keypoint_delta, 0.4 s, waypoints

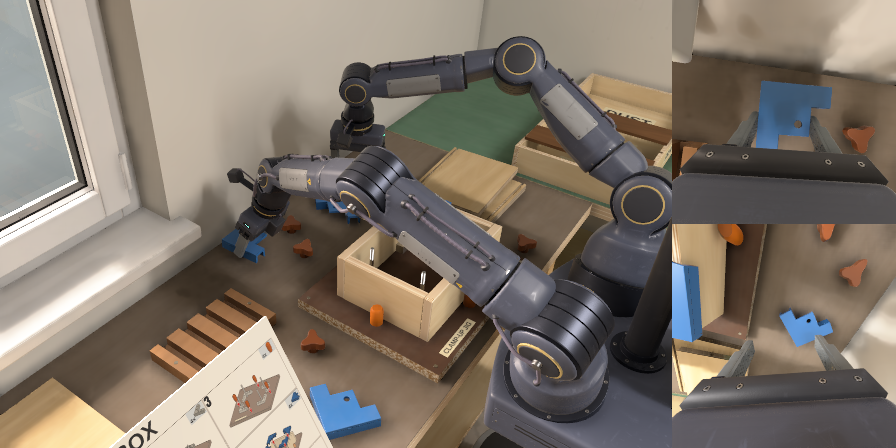R 53 784 1236, 3 100 9, -97 1 25, 87. L -178 876 1103, -34 91 23, 56 0 83, 69. Base. Camera 908, 0 60 80, 100 -1 0

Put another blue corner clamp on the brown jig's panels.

R476552510491496566486496485 L551442467493500488508499513 B500500500
